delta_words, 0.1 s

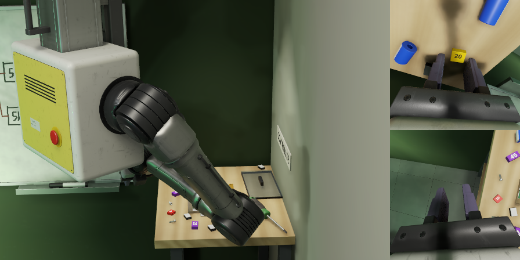R -197 750 1657, -26 71 66, 93 1 36, 27. L -78 871 1965, 0 100 0, -95 1 -31, 35. Base. Camera 884, -1 34 94, 100 2 0

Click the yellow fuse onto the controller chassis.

L right 0 close 21 B500500500
